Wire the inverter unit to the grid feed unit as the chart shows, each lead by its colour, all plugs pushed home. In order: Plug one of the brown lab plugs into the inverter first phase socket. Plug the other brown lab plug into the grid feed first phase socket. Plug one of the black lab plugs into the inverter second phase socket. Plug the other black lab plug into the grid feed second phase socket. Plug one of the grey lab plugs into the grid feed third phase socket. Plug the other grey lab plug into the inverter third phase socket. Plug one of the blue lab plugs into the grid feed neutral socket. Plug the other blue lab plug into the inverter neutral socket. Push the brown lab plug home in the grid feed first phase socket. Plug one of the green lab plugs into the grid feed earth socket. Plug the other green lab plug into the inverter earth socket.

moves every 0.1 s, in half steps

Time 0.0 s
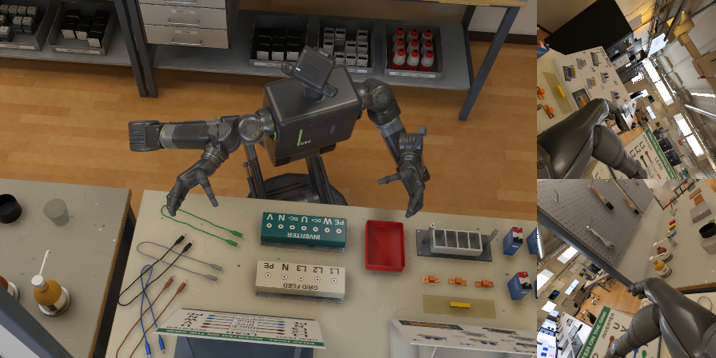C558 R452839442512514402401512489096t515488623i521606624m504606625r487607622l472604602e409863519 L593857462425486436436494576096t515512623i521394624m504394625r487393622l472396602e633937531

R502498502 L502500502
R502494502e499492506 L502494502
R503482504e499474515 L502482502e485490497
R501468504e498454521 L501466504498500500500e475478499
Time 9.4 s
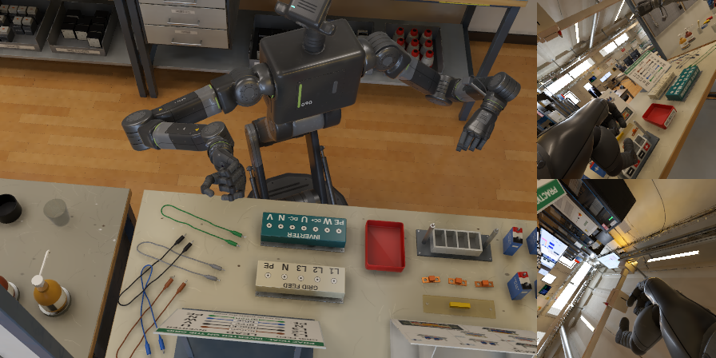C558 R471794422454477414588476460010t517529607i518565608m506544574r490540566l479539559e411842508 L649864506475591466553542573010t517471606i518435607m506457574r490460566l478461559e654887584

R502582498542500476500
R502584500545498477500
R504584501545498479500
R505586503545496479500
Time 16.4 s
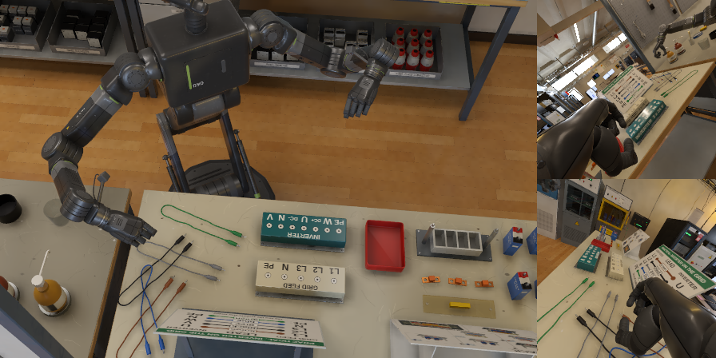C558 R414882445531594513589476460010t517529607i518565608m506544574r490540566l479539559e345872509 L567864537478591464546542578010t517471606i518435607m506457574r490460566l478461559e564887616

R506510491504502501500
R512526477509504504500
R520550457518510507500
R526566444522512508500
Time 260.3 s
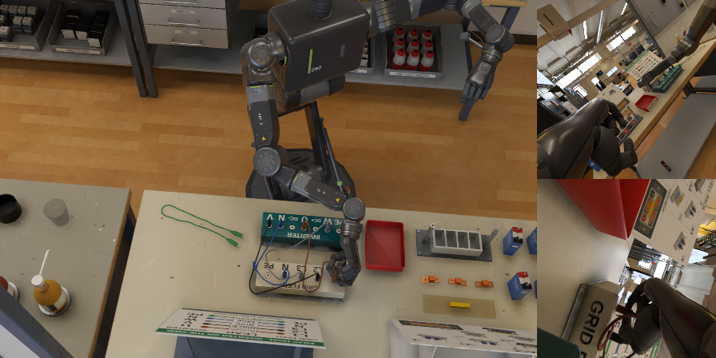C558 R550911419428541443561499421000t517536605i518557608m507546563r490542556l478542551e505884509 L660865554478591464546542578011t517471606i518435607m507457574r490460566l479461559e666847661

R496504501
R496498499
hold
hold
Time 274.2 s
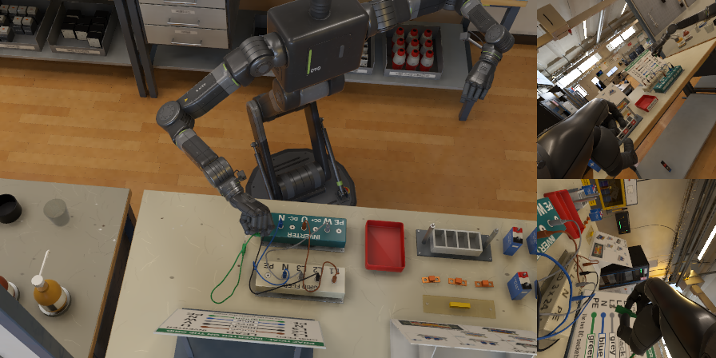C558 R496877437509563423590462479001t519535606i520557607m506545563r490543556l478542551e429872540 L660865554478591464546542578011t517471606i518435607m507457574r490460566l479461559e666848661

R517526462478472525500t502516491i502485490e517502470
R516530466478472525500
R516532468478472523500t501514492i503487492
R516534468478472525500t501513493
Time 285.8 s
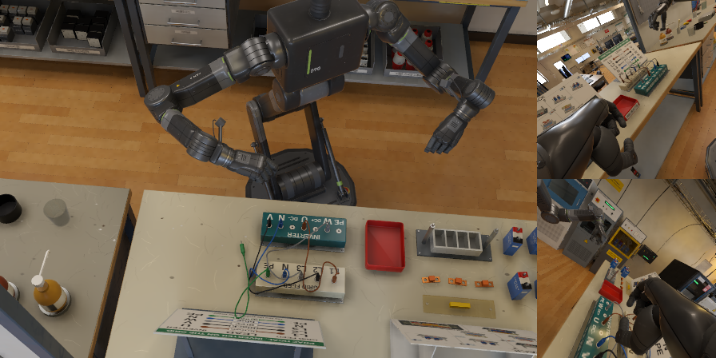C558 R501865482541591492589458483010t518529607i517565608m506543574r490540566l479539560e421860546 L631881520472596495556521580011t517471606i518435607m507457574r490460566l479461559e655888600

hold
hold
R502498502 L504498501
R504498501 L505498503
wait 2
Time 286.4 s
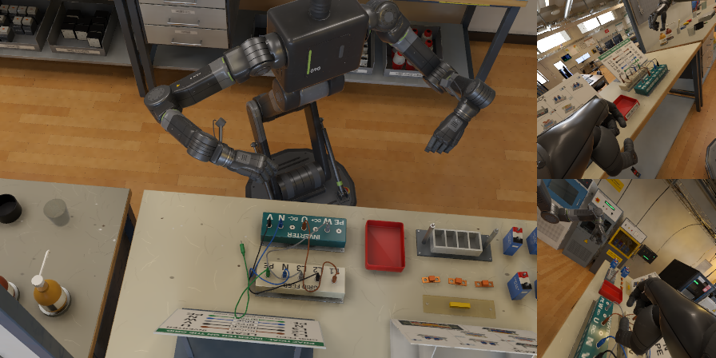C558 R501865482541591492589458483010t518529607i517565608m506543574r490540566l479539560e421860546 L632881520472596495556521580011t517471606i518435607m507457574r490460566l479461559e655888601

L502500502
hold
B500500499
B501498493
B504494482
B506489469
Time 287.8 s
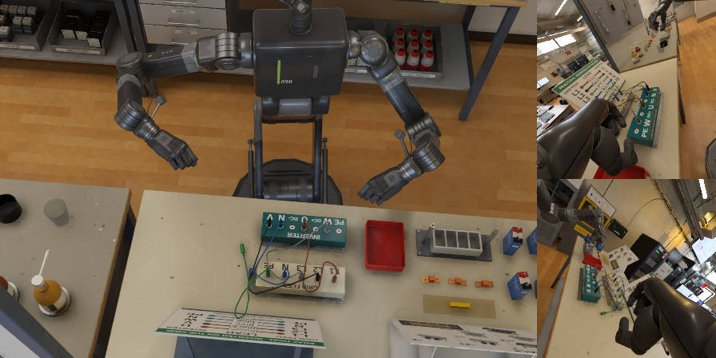C558 R439865493534591476574458448010t518529607i517565608m506543574r490540566l479539560e394860582 L574882475472596507584521549011t517471606i518435607m507457574r490460566l479461559e631888542

B513473423
B512475429
B511477435
B510481445
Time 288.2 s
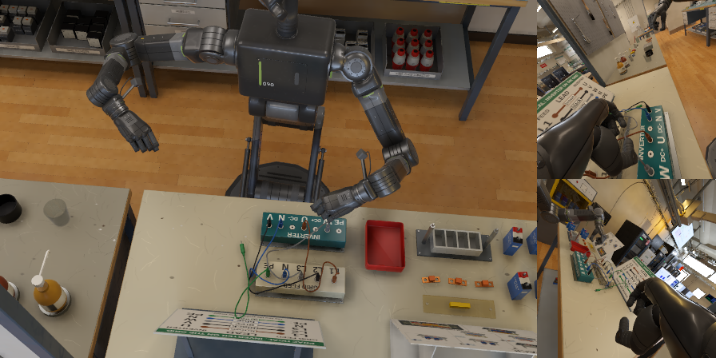C558 R412865508529591470563458434010t518529607i517565608m506543574r490540566l479539560e386860605 L541882463474596513593521532011t517471606i518435607m507457574r490460566l479461559e610888517

L504498501500500500500 B508484455
B506489467
B504493479
hold
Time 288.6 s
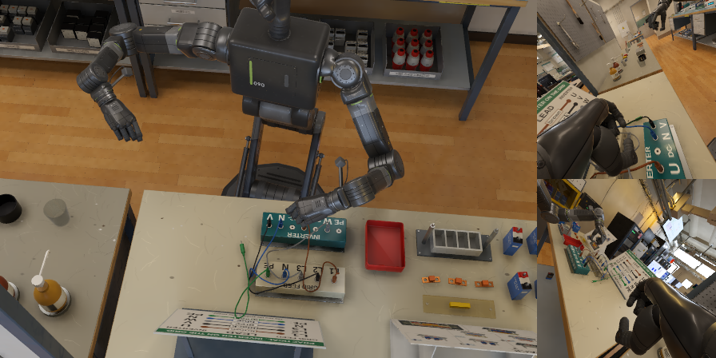C558 R402865516526591467557458429010t518529607i517565608m506543574r490540566l479539560e384860617 L526881460476596515595520523011t517471606i518435607m507457574r490460566l479461559e597888505

hold
hold
R502498502
hold
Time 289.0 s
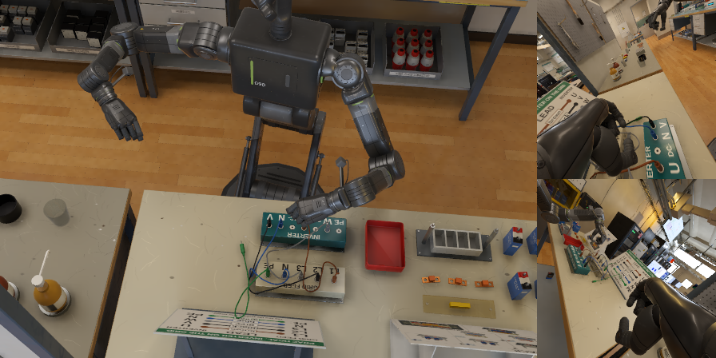C558 R403865516526591467557458429010t518529607i517565608m506543574r490540566l479539560e384860617 L527881460475596515595521524011t517471606i518435607m507457574r490460566l479461559e597888505

hold
hold
hold
L500500500
L487508496504502497500
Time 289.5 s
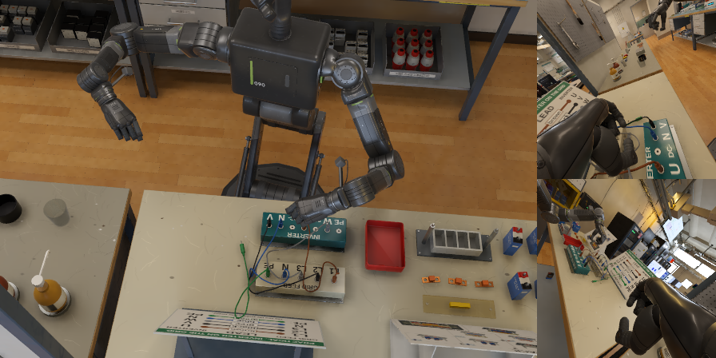C558 R402865516526591467557458429010t518529607i517565608m506543574r490540566l479539560e384860617 L527881460476596515595521524011t517471606i518435607m507457574r490460566l479461559e597888505

L468520494507502495500
L439536487511504492500
L415548483515506491500
L401554482516508489500
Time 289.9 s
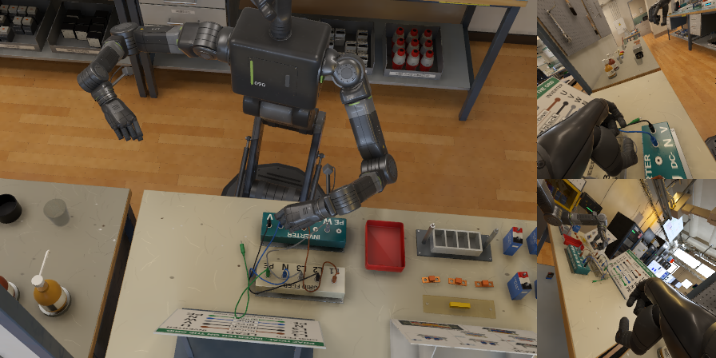C558 R402865516526591467557458429010t518529607i517565608m506543574r490540566l479539560e384860617 L517887458480596522596515522011t517471606i518435607m507457574r490460566l479461559e589888501

L399558481516508489500
L399558483516508489500
L401560482517508491500
L406560485515508491500
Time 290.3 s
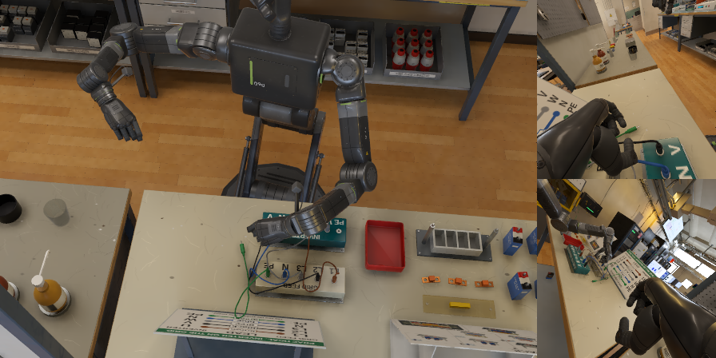C558 R402865516526591468557458429010t518529607i517565608m506543574r490540566l479539560e384860617 L498899455489593534598505518011t517471606i518435607m507457574r490460566l479461559e572886495

L416564485511508492500
L439566489507504495500
L462568493504502497500
L481558497
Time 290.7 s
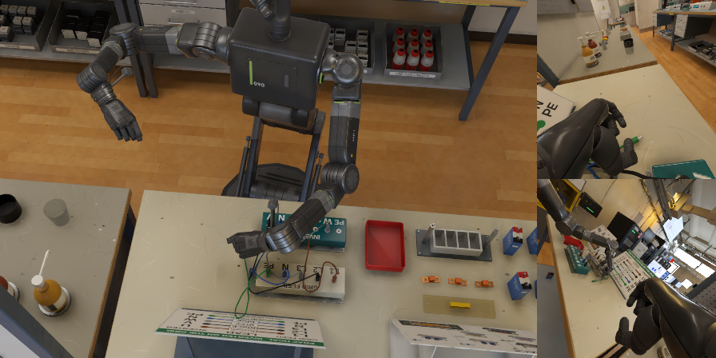C558 R402865516526591468557458429010t518529607i517565608m506543574r490540566l479539560e384860617 L484911452494591541599500514011t517471606i518435607m507457574r490460566l479461559e558883493

L492540500
L498520500
hold
hold
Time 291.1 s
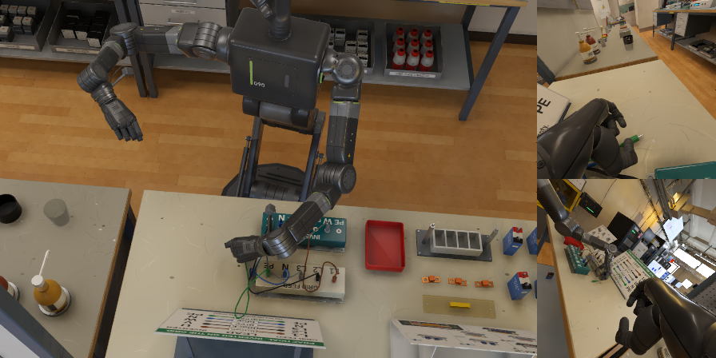C558 R402865516526591468557458429010t518529607i517565608m506543574r490540566l479539560e384860617 L483917452494591540599500514011t517471606i518435607m507457574r490460566l479461559e557884494

hold
hold
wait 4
L502510502500498500500
L502524500502496500500
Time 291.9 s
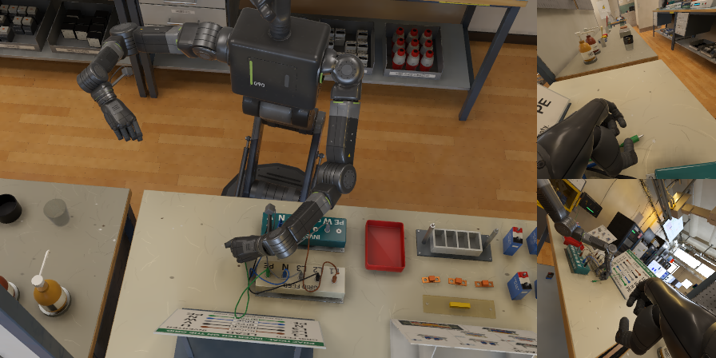C558 R402865516526591467557458429010t518529607i517565608m506543574r490540566l479539560e384860617 L483917452494591540599500515011t517471606i518435607m507457574r490460566l479461559e557884494

L502538500502494500500
L500540500502494500500
L500538502
L500530502
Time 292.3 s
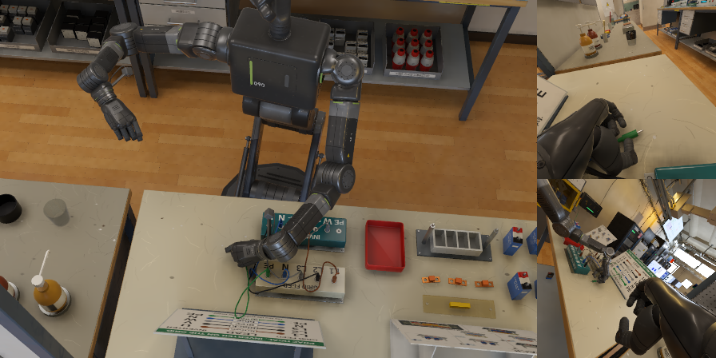C558 R402865516526591467557458429010t518529607i517565608m506543574r490540566l479539560e384860617 L483925452493591541598499518011t517471606i518435607m507457574r490460566l479461559e556886495

L502522500500500502500
L502518500
L502514500
L502508502
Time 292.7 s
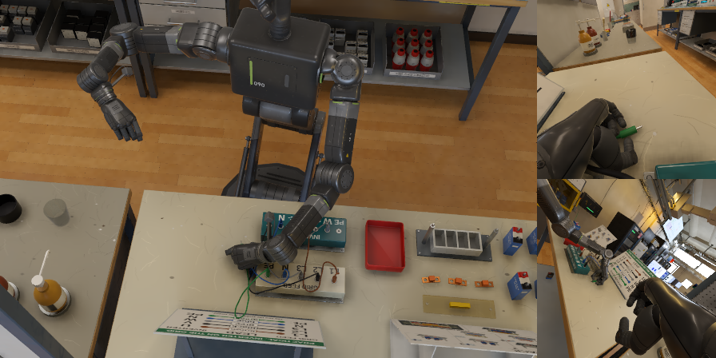C558 R402865516526591467557458429010t518529607i517565608m506543574r490540566l479539560e384860617 L483929452492591542598500518011t518471606i518435607m507457574r490460566l479461559e555887496

hold
hold
Lt500498501i500502501
Lt499495501i500504501
Li500505500
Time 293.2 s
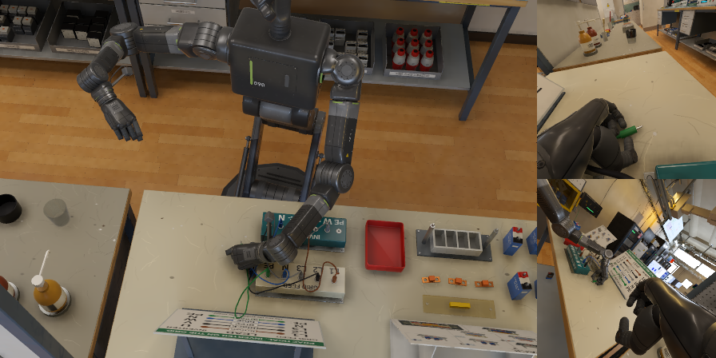C558 R402865516526591467557458429010t518529607i517565608m506543574r490540566l479539560e384860617 L483929452492591541598500518007t518469606i518437608m507457574r490460566l479461559e555887496

Li500505500
Li501505500
Li501505500
Lt500498500i500501500
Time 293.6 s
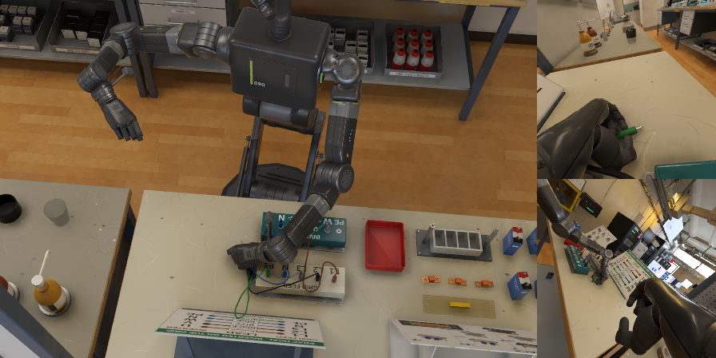C558 R402865516526591467557458429010t518529607i517565608m506543574r490540566l479539560e384860617 L483929452492591541598500518002t518467606i519442608m507457574r490460566l479461559e555887496

Lt500497497i501505497m500500499r500500499l500500499
Lt501490494i502510493m500500497r500500497l500500498
Lt501485491i503515490l501500497
Li502514492m500500497r500500497
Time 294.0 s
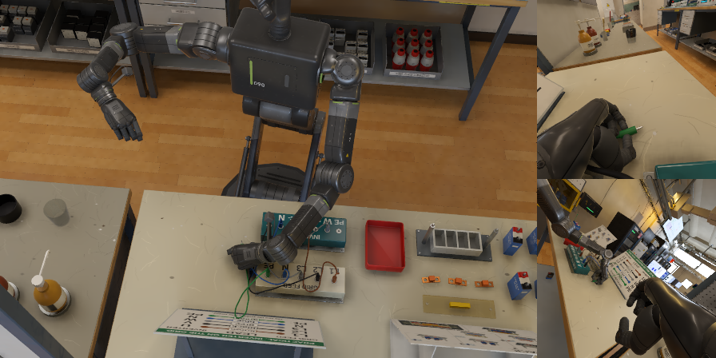C558 R402865516526591467557458429010t518529607i517565608m506543574r490540566l479539560e384860617 L483929452492591541598500518000t518465605i519443606m507457572r490460563l479461557e555887496

Lt501484492i502515492m500500497r500500497l501499497
Li502515492m500500497
Lm500500497r500500497l500500498
Lm500500497r500499497l500500498
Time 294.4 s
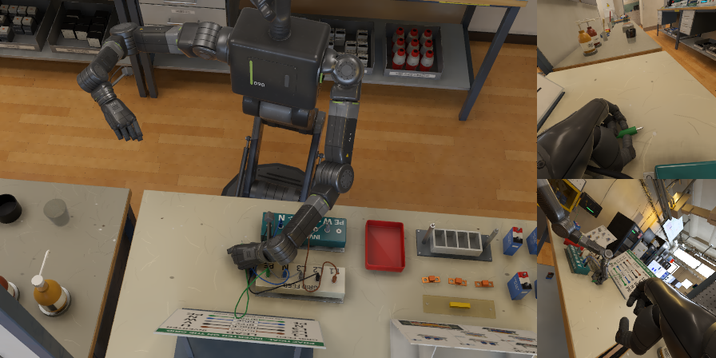C558 R402865516526591467557458429010t518529607i517565608m506543574r490540566l479539560e384860617 L483929452492591541598500518000t518465605i519443607m507457568r490460560l479460554e555887496

hold
Lm500500497r500499498l500499498
L502498500
L502490500
L502474500m500499498r499499499l500499499
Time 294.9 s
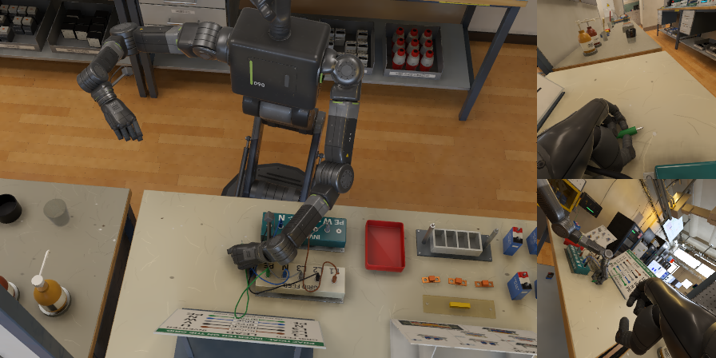C558 R402865516526591467557458429010t518529607i517565608m506543574r490540566l479539560e384860617 L483929452492591541598500518000t518465605i519443607m507457565r490459557l479459552e555887496

L504458499t502488494i502512493
L504450499t502493496i501507496m500499498r500499498l500499499
L502454502t501492497i502508497r500499499l500499499
L500466502m500499499
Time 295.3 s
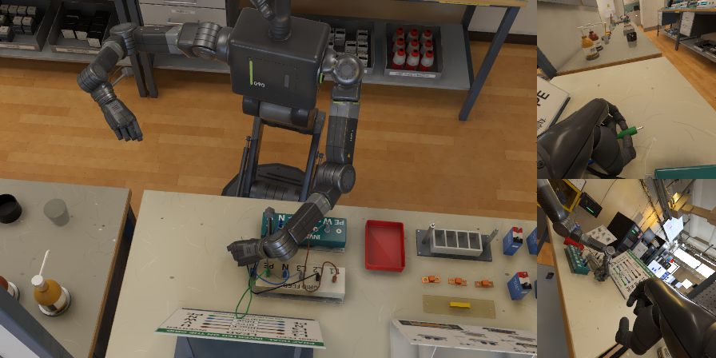C558 R402865516526591468557458429010t518529607i517565608m506543574r490540566l479539560e384860617 L483921452492591541598500518001t518465606i519443607m507455563r490458556l478458551e557886495

L500480502i501508496r500499500
L502490500
hold
hold
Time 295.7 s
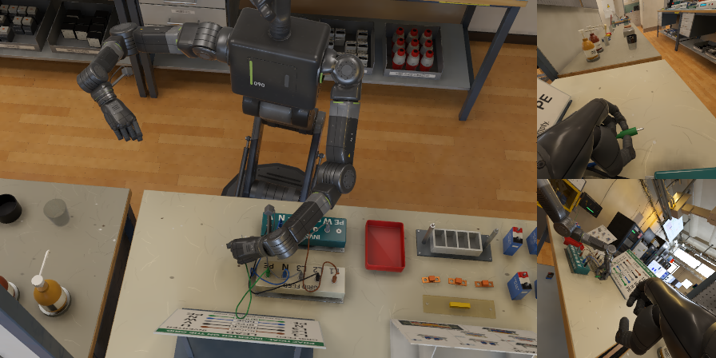C558 R402865516526591468557458429010t518529607i517565608m506543574r490540566l479539560e384860617 L483918452492591541598500518002t518465606i519444608m507455562r490457556l478458551e557885494

hold
L511488504494502501500
L519474505488504502500
L532454508477508506500
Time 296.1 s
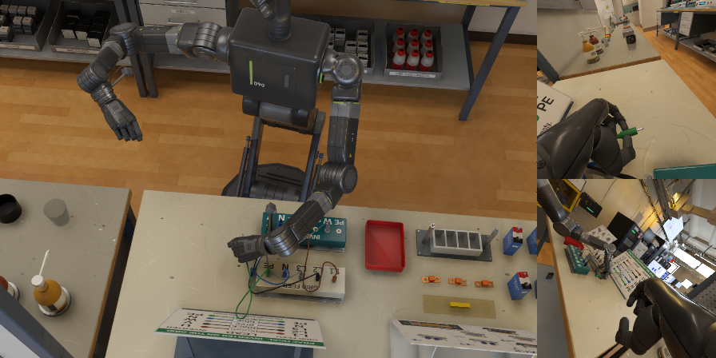C558 R402865516526591468557458429010t518529607i517565608m506543574r490540566l479539560e384860617 L484916452492592538599501517002t518465606i519444608m507455562r490457556l478458551e559886495

L540440509469512508500
L549430511463514509500
L551428511463514509500t501490495i502510495
L553430510463514511500t501488493i502512493
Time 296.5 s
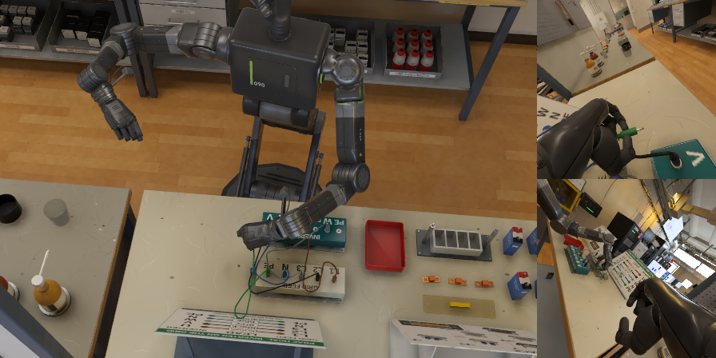C558 R402865516526591467557458429010t518529607i517565608m506543574r490540566l479539560e384860617 L492905453490598517599509508002t518465606i520444608m507455562r490457556l478458551e570888496

L553432510463514511500t502486492i502513492
L555432510463514511500t502484491i501515490
L555434510465514509500t503483490i503516490
L557438512465514509500t503482490i504517489
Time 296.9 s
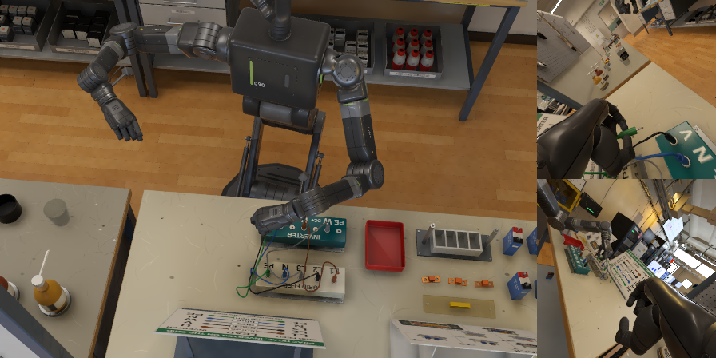C558 R402865516526591467557458429010t518529607i517565608m506543574r490540566l479539560e384860617 L502892454484599494599516496001t517465606i519444608m507455562r490457556l478458551e581887498

L559440511463514509500t502484491i503515491
L565444512463514511500t501488494i502511494r499499499
L571450511463512509500t501491495i502509495
L575458510463512509500t501489495i502511494
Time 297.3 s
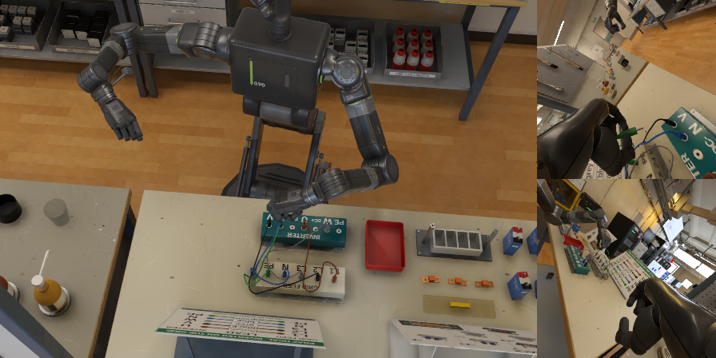C558 R402865516526591467557458429010t518529607i517565608m506543574r490540566l479539560e384860617 L513881456477593472597519483001t517465606i519444608m507455562r490457555l478458551e593886502

L577466510463514509500t502487493i502512492
L580478511463514511500t501488494i501511494
L581488511463514511500t502487493i501512493e568514567
L583504511465514509500t502485492i502514492e562520578
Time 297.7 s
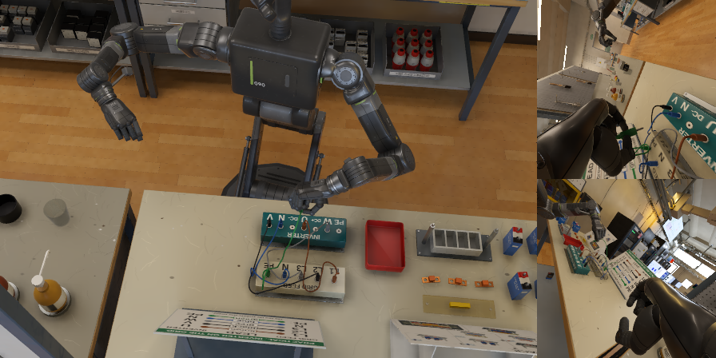C558 R402865516526591467557458429010t518529607i517565608m506543574r490540566l479539560e384860617 L527876458468582452593519470001t517465606i519444608m507455562r489457555l478458551e607887512

L583516509465514509500t502483491i503515490
L581528509463512509500t503482490i504517489
L577534508463512509500
L575542508463512509500
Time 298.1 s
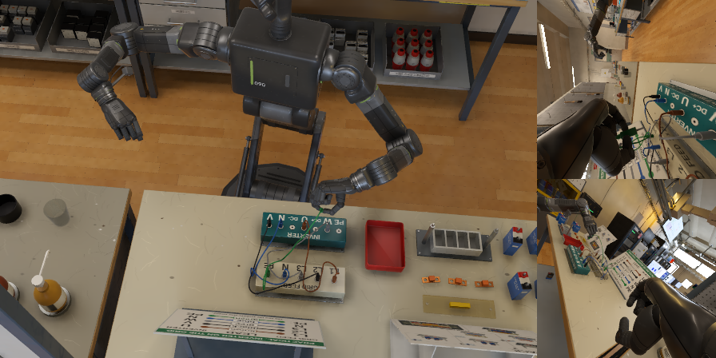C558 R403865516526591467557458429010t518529607i517565608m506543574r490540566l479539560e384860617 L542879460459566437589515458001t517465606i519444608m507455562r489457555l478458551e615893530

L573546507463514509500
L566554506465512509500
L560556503469512508500
L541560502478508504500
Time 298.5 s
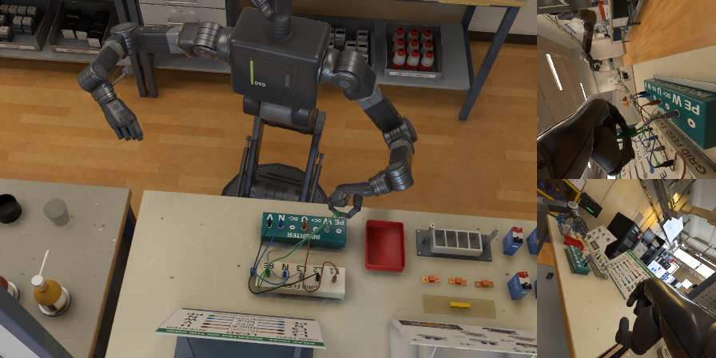C558 R403865516526591467557458429010t518529607i517565608m506543574r490540566l479539560e384860617 L555888461450547427585509448001t517465606i519444608m507455562r489457555l478458551e614899547

L522556500488504502500t503484491i504515490
L508548499t502488494i502511493
L502534498t502492496i502508495
L500518498
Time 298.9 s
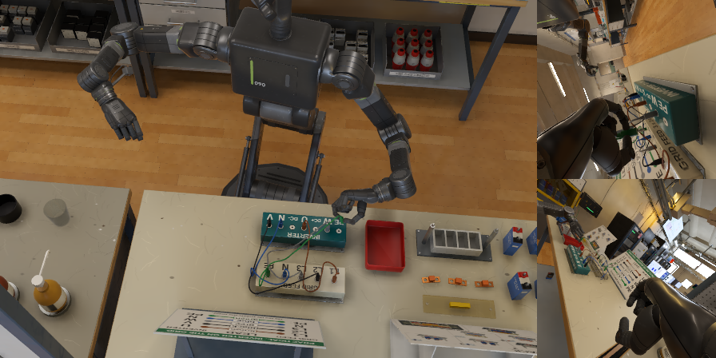C558 R403865516526591467557458429010t518529607i517565608m506543574r490540566l479539560e384860617 L558897461448543426584507446001t516466607i523445608m507455562r489457555l478458551e611902552

hold
hold
hold
hold
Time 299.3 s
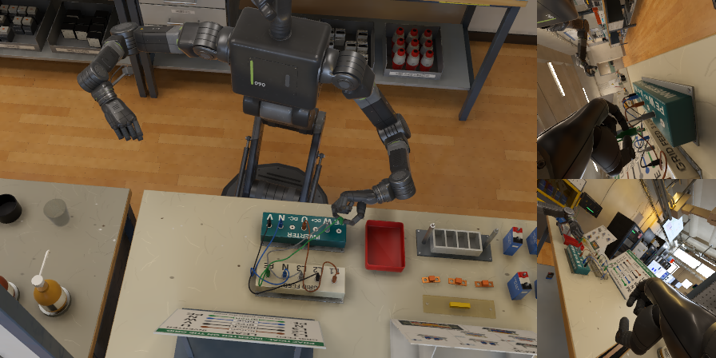C558 R403865516526591467557458429010t518529607i517565608m506543574r490540566l479539560e384860617 L558898461448543426584507446002t517466606i520444608m507455562r489457555l478458551e611902552

hold
L499500496
hold
L499502496
hold
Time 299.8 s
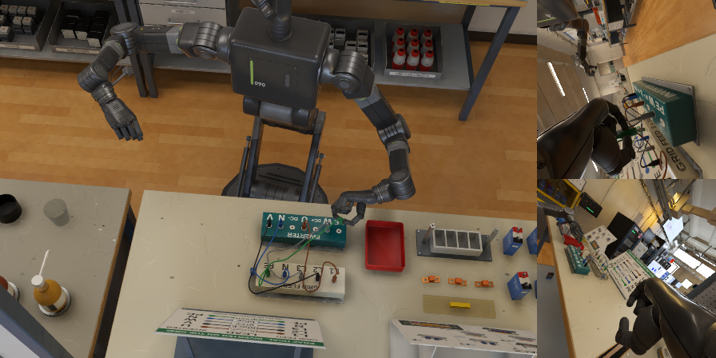C558 R403865516526591467557458429010t518529607i517565608m506543574r490540566l479539560e384860617 L557898461448543426584507446002t517466606i520444608m507455562r489457555l478458551e611902552

hold
hold
L502514500493500507500
L502528500489500516500
L502540500488500521500
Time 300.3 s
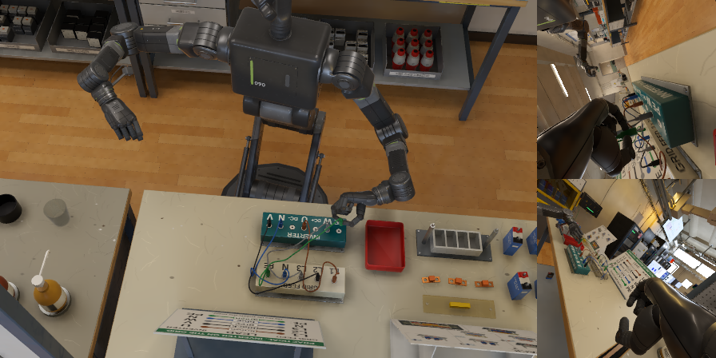C558 R403865516526591467557458429010t518529607i517565608m506543574r490540566l479539560e384860617 L557900461447538425583509445002t517466606i520444608m507455562r489457555l478458551e608904554

L502540498487500519500
L502534498
L502524498497500505500
L502514498
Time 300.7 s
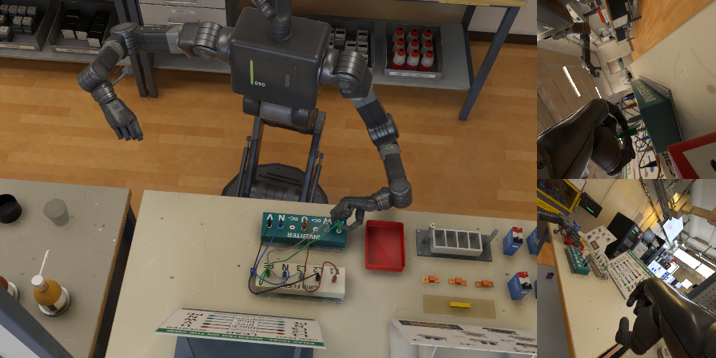C558 R402865516526591467557458429010t518529607i517565608m506543574r490540566l479539560e384860617 L557906461444529423582512445002t517466606i520444608m507455562r489457555l478458551e603907557

L502510498
hold
hold
L500502498
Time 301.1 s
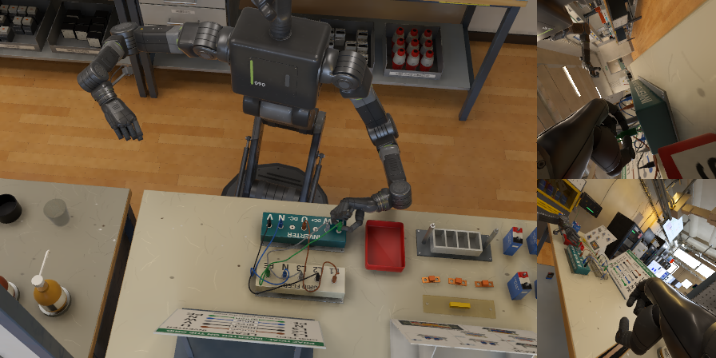C558 R402865516526591467557458429010t518529607i517565608m506543574r490540566l479539560e384860617 L558907461444529423582513445002t517466606i520444608m507455562r489457555l478458551e603908557

hold
hold
L502506498t502490495i501509495
L502512498t502488494i501510494
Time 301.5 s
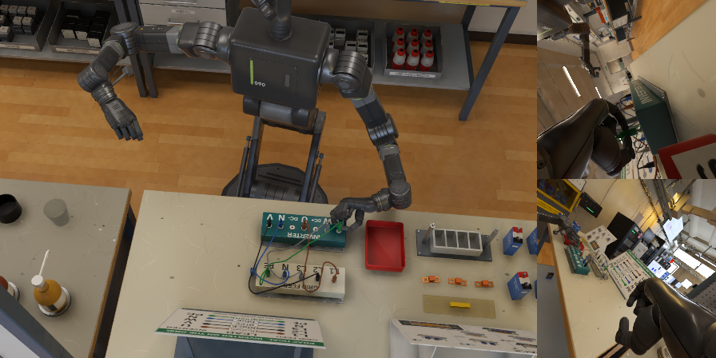C558 R402865516526591467557458429010t518529607i517565608m506543574r490540566l479539560e384860617 L557908461444529423582512445001t517466606i520444608m507455562r489457555l478458551e602908557

L504518497t502486493i501512493
L503520495t503485492i502514492
L505520495t503483490i502515490
L505524495t504482490i502517489
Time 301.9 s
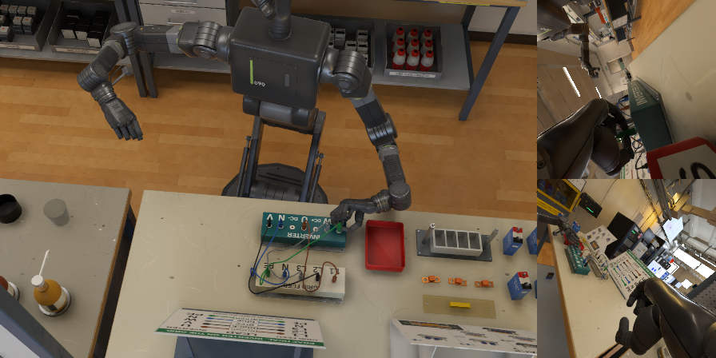C558 R402865517526591467557458429010t518529607i517565608m506543574r490540566l479539560e384860617 L558910461444529423582512445001t515465606i519444608m507455562r489457555l478458551e602908557

L505524495
L503526495
hold
hold
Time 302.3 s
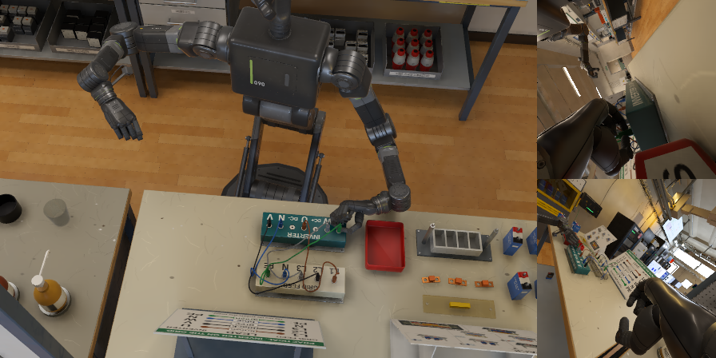C558 R402865517526591467557458429010t518529607i517565608m506543574r490540566l479539560e384860617 L558911461443528423582512445000t514464606i518443608m507455562r489457555l478458551e601908557

hold
L504510497
L502506498
L500502498
L500498498
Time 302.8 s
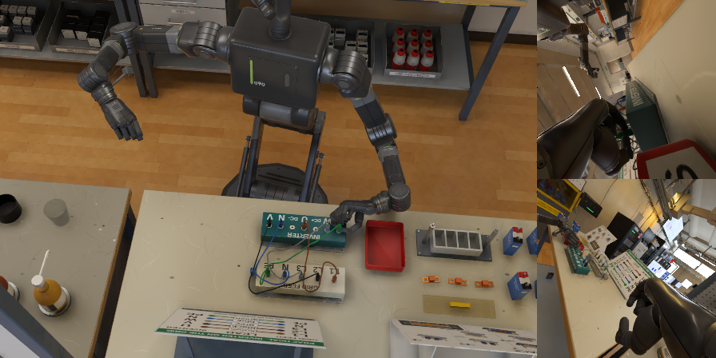C558 R402865516526591467557458429010t518529607i517565608m506543574r490540566l479539560e383860617 L558911461444529423582513445000t515464606i518444608m507455562r489457555l478458551e602908557

L500498500
hold
hold
Lt503486493i503513492
Lt501495498i501505498
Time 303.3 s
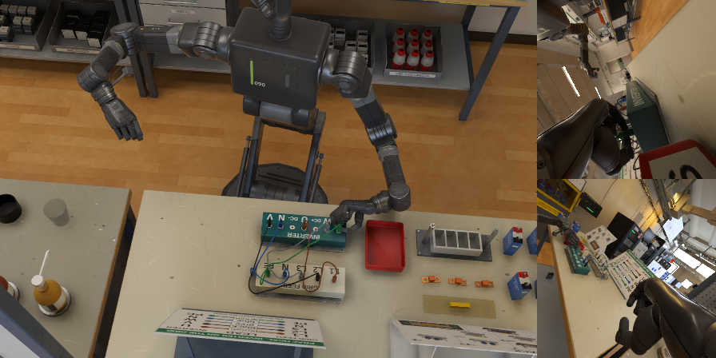C558 R403865516526591467557458429010t518529607i517565608m506543574r490540566l479539560e384860617 L558911461444529423582512445001t515465606i518444608m507455562r489457555l478458551e602908558

Lt500501500i500499500
Lt500501500
Lt501502500i500498500
Lt501503501i500498500
Lt501506499i499493499m500501502r500501501l500501501
Lt501509499i499490499m500502506r501503503l501503503
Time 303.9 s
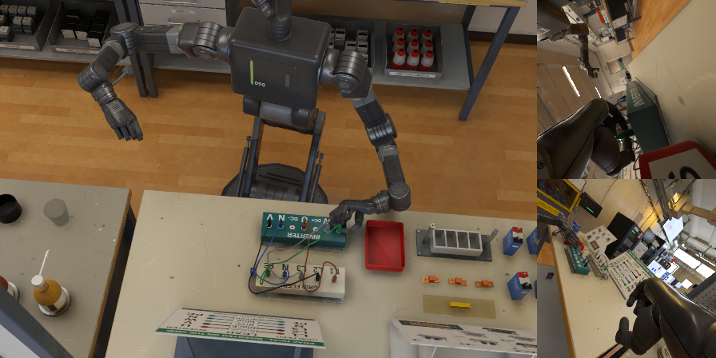C558 R403865516526591467557458429010t518529607i517565608m506543574r490540566l479539560e384860617 L558911461444529423582513445007t516469607i518440609m507455562r490457555l478458551e602908558

Lt501506499i499492499m500502508r500502504l501503504
Lt501502500m500501507r500502507l500501504
Lm499500506r500501506l500500503
hold
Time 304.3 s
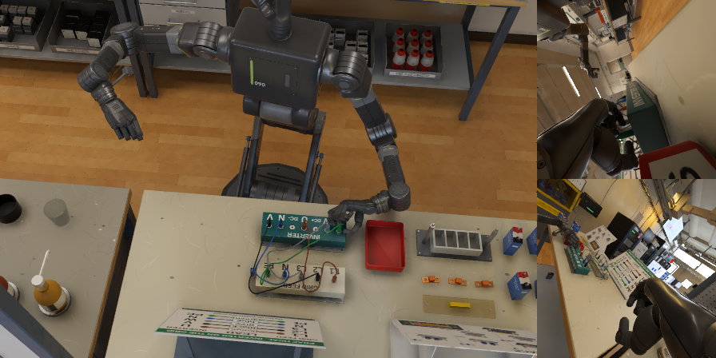C558 R402865516526591467557458429010t518529607i517565608m506543574r490540566l479539560e384860617 L558911461444529423582513445015t517475606i517432608m507457571r490460562l478460555e602908558

Li500501500m500500503r500499503l501500502
L504496501r500500502
L509492506r500500502l500500502
L515482515l500500502
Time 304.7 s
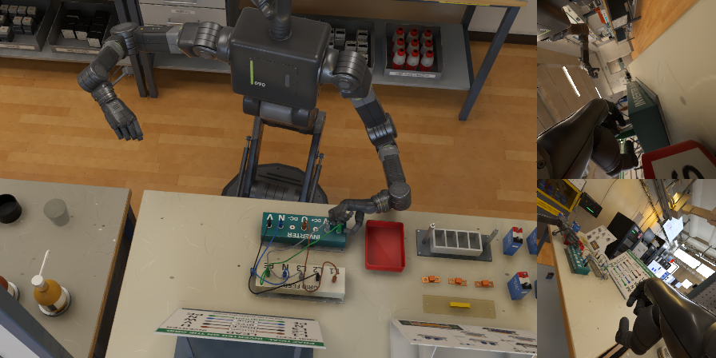C558 R402865516526591467557458429010t518529607i517565608m506543574r490540566l479539560e384860617 L558910462444529423582513445015t517474606i517433608m507457574r490460565l479460557e602908558

L518470521
L518444521
L518422519502500500500
L514414512510498500500l501501501
